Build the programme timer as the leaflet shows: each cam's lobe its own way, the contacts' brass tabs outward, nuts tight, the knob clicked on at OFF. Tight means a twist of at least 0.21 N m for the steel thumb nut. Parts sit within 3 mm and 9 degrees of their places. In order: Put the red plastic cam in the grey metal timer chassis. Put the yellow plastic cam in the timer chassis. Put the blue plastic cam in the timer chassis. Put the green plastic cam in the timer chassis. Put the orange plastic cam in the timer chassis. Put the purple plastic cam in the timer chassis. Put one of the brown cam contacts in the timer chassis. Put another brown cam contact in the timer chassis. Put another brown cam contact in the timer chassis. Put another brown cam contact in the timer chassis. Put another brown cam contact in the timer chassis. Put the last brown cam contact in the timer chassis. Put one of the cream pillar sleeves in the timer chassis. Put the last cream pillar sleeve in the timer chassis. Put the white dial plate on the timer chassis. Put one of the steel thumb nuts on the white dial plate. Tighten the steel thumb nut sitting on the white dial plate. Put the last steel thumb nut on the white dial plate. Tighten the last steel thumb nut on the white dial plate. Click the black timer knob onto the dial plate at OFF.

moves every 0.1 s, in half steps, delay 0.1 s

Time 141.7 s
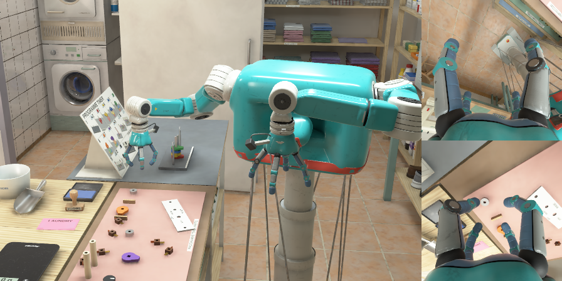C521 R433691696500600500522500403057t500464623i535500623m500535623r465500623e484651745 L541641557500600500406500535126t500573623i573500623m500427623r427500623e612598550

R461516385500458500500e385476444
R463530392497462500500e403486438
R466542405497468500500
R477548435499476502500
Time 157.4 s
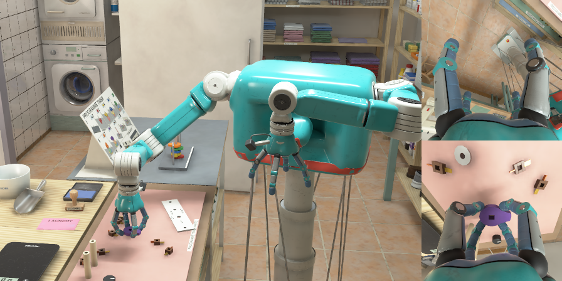C521 R437701601499600499541500409038t500474623i526500622m500525623r475500622e444663669 L541641557500600500406500535126t500573623i573500623m500427623r427500623e612598550

R504470627501526498500
R503480629500526497500
R502486630500528497500e532496622
R502488630500530500500e545494620
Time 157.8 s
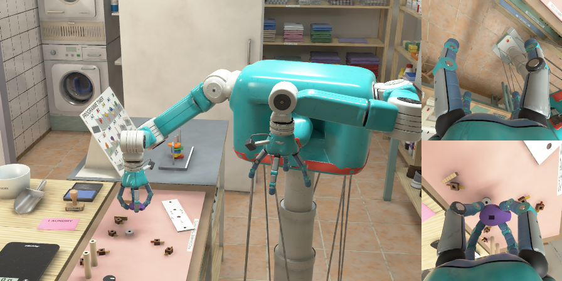C521 R437695628500600499522499402038t500474623i526500622m500525623r475500622e445661695 L541641557500600500406500535126t500573623i573500623m500427623r427500623e612598550

R503490629502530501500e555488618
R504488627501530498500
R506490629501530498500
R507490630501532498500
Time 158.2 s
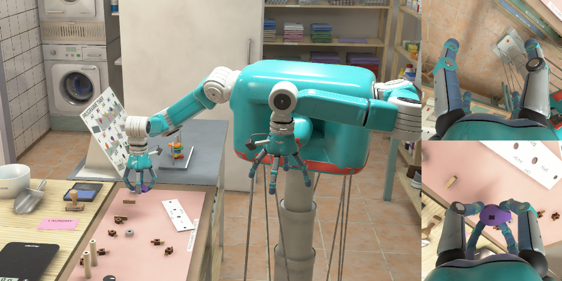C521 R438693656500600499499499400038t500474623i526500622m500525623r475500622e457659721 L541641557500600500406500535126t500573623i573500623m500427623r427500623e612598550

R509490628500532500500
R513490627502532501500
R516490626503532500500
R518490626501532498500
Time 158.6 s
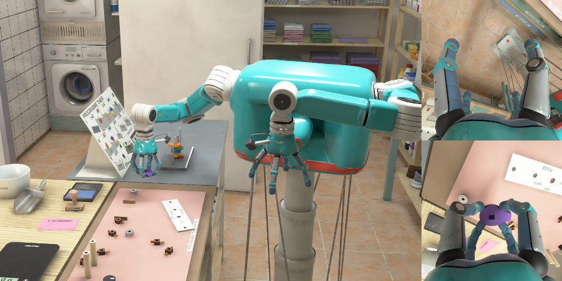C521 R440692685500600500475499403038t500474623i526500622m500525623r475500622e478653741 L541641557500600500406500535126t500573623i573500623m500427623r427500623e612598550

R521490626500532500500
R524488626502532501500e613482525
R527488626502530501500e604492507
R528490624501530498500e595502497
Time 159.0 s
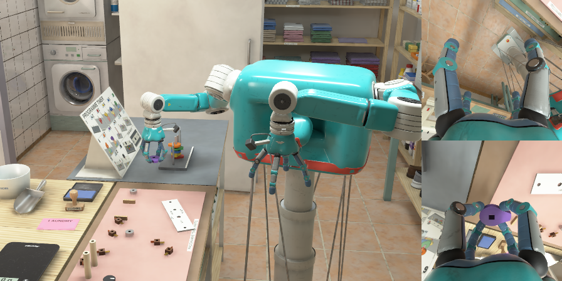C521 R445690712499600500453499412038t500474623i526500622m500525623r475500622e502647751 L541641558500600500406500535126t500573623i573500623m500427623r427500623e612598550

R528490624501528498500e582502491
R530490625500526500500e567494492
R531488627502526501500e554500489
R531488624503524500500e541496493
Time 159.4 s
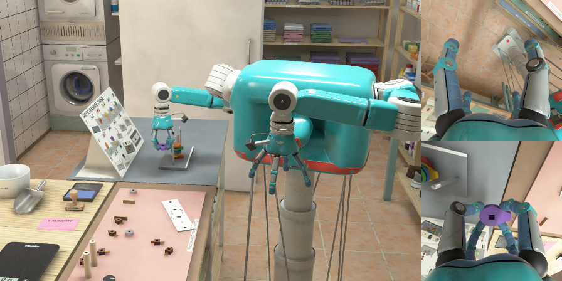C521 R452688740500600499435499424038t500474623i526500622m500525623r475500622e521647750 L541641557500600500406500535126t500573623i573500623m500427623r427500623e612598550

R531488624501522498500
R528488624501520498500e515484505
R524492613503514500500e502498501
R520498596502508501500e497496503
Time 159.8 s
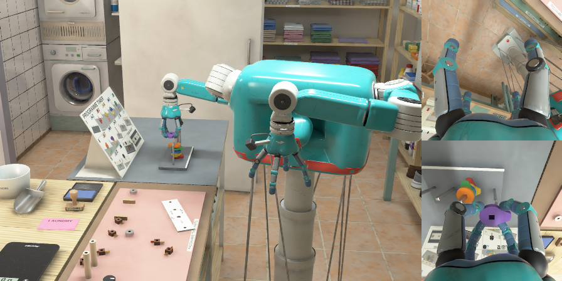C521 R458686767500600500424500435038t500474623i526500622m500525623r475500622e528645750 L541641558500600500406500535126t500573623i573500623m500427623r427500623e612598550

R514506567
R507510541
R503508518501500498500
R500504506
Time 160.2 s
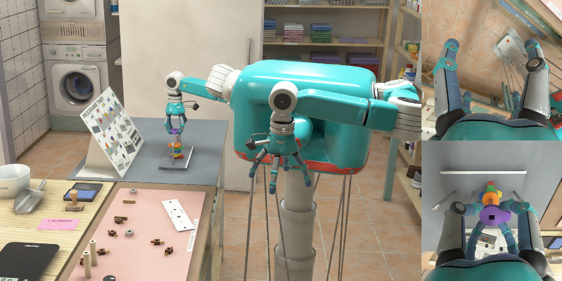C521 R461688780500600500422499437038t500474623i526500622m500525623r475500622e527644750 L541641558500600500406500535126t500573623i573500623m500427623r427500623e612598550

hold
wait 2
R500498500
hold
hold
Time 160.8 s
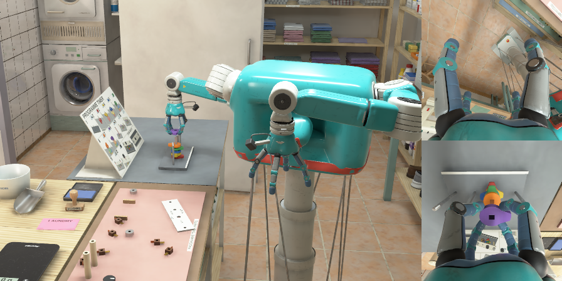C521 R461688780500600500422500437038t500474623i526500622m500525623r475500622e527644751 L541641557500600500406500535126t500573623i573500623m500427623r427500623e612598550

hold
R501504498
R501512498500498500500
R500512500e498514493
R500506503e494518492
